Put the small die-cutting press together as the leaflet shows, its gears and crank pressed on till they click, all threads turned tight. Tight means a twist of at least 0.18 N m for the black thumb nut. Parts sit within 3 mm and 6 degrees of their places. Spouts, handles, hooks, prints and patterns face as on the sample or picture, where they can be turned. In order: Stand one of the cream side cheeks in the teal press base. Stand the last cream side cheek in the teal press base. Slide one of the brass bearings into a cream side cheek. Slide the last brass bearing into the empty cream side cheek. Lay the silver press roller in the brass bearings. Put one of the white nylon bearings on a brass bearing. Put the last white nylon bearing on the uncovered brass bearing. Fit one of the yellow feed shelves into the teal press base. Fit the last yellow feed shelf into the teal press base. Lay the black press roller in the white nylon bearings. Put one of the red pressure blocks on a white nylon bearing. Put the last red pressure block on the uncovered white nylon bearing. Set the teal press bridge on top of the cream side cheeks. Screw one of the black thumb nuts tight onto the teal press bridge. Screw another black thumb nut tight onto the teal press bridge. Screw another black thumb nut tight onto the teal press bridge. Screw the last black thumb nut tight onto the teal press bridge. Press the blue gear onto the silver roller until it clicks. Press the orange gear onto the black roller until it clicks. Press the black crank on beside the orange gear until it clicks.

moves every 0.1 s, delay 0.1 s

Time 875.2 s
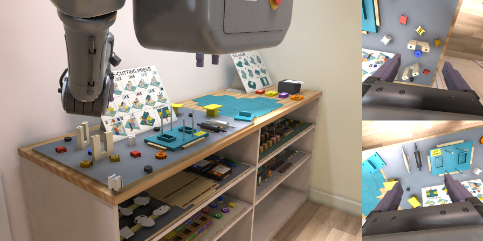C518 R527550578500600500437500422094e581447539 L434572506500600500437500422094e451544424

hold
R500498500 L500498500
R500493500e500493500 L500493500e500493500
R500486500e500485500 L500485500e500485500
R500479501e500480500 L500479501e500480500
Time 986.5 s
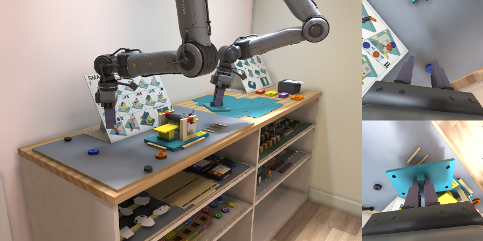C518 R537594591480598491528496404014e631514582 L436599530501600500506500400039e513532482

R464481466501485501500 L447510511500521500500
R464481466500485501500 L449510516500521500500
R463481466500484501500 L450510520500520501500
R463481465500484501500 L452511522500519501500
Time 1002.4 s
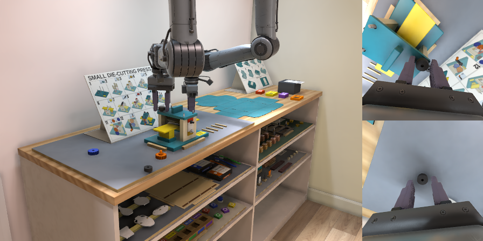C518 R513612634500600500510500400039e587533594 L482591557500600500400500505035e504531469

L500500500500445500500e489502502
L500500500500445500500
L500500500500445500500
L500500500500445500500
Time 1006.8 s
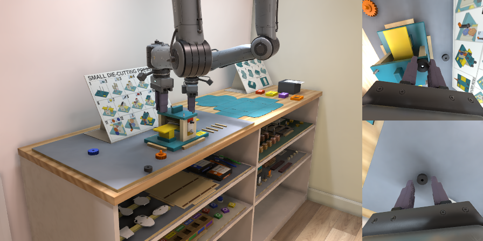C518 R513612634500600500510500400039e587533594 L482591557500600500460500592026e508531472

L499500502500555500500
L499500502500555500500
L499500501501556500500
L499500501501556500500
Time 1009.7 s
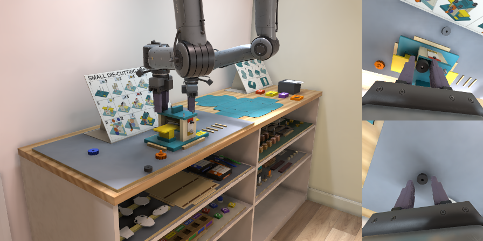C518 R513612634500600500510500400039e586533594 L482592557500600500541500591035e510532474

L500500500500448500500
L500500500500448501500
L500500500500447500500
L499500500500448500500
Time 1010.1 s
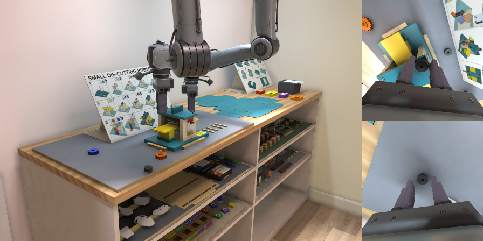C518 R513612634500600500510500400039e586533594 L482592557500600500464500593035e507531471

L500500500500448500500
L500500500500448500500
L500500500500448500500
L500500500500447500500
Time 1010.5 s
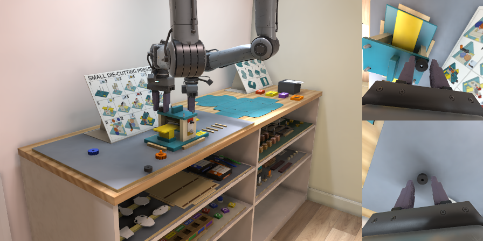C518 R513612634500600500510500400039e587533594 L482592557500600500408500539035e504531469

L500500500500447500500
L500500500500448500500
L500500500499448500500
L500500500500448500500
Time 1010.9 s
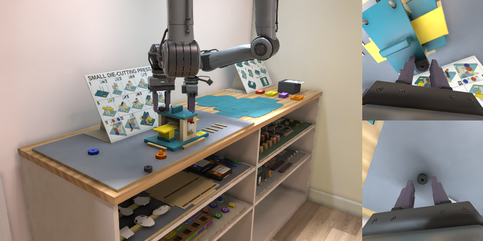C518 R513612634500600500510500400039e587533594 L482592557500600500408500461035e501531469

L500500501500447500500
L500500500500448500500e490502509
L499500500500448500500
L500500500500447500500
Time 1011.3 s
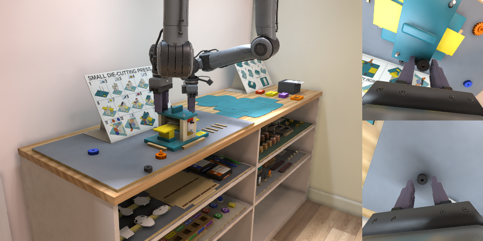C518 R513612634500600500510500400039e587533594 L482592557500600500463500407035e497532472

L500500500500447500500
L500500500500448500500
L500500500500448500500
L500500500500448500500e492501507
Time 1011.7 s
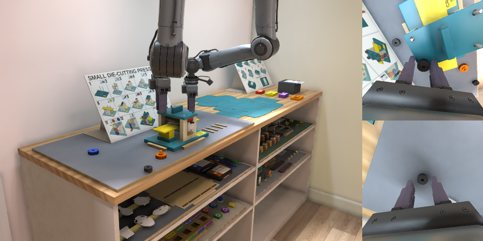C518 R513612634500600500510500400039e587533594 L482592557500600500533500405035e493532475

L500500500500448500500e496501503
L500500500500447499500e499500501
L500500500500447500500e501500499
L500500500500448500500e501500499
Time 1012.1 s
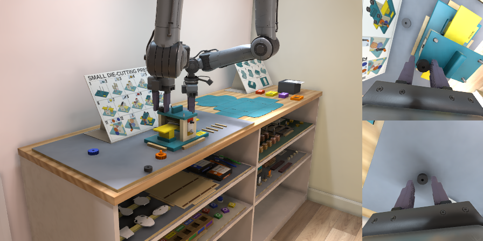C518 R513612634500600500510500400039e587533594 L482592557500600500594500467035e491532477

L500500499500460500500e501500499
L500500500500480500500
hold
hold
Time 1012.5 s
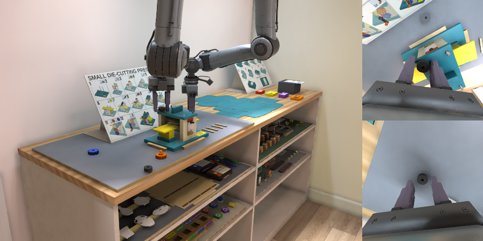C518 R513612634500600500510500400039e586533594 L482592557500600500597500523035e491532477

L500500500500501500465
hold
hold
hold
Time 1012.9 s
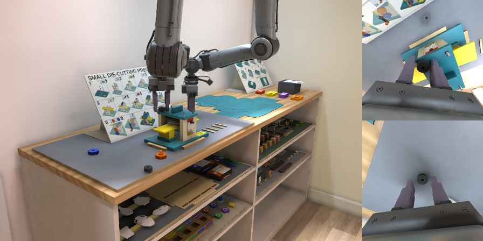C518 R513612634500600500510500400039e587533594 L482592557500600500597500523035e491532477

hold
hold
L499500500
hold
L499500500500503500500
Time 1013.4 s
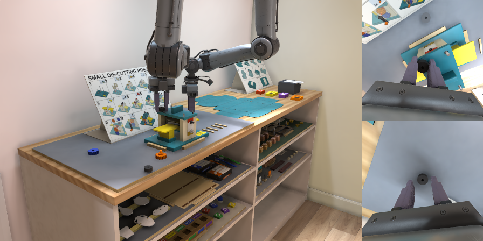C518 R513612634500600500510500400039e587533594 L482592557500600500597500522025e491532477

L499500500500522500500
L499500500500542500500
L499500499500552500500
L498500499500554500500
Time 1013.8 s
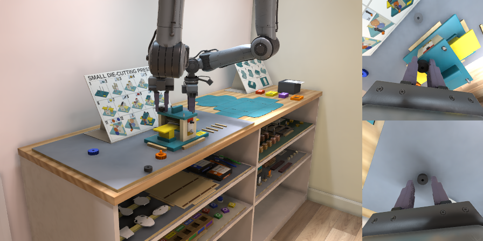C518 R513612634500600500510500400039e587533594 L483592557500600500600500490024e493532476

L498500499500554500500
L497500500500554500500
L497500500500554500500
L497500500500554500500
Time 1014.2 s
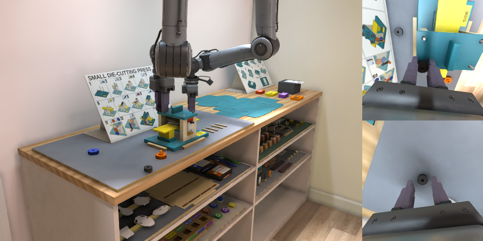C518 R513612634500600500510500400039e587533594 L483592557500600500562500421024e497532472

L497500501500554500500
L496500501500554500500
L496500501501553500500
L496500502501553500500
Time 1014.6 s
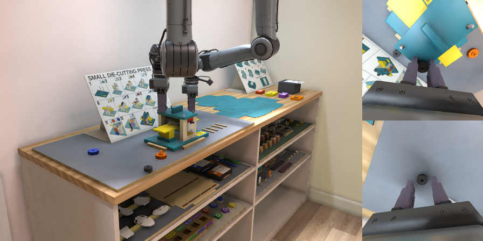C518 R513612634500600500510500400039e586533594 L483592557501600499485500401024e501531469

L496500502501554501500
L497500503501554501500
L497500503501554500500
L497500503501554500500
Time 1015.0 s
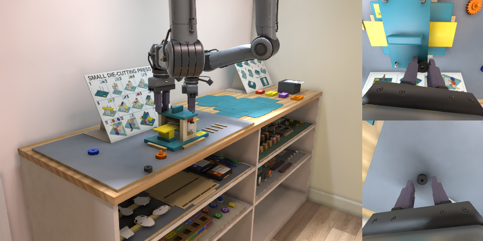C518 R513612634500600500510500400039e586533594 L483592556501600499425500434024e504531469

L498500504501554500500
L498501504501554500500
L499501504501554500500
L499501504501554500500
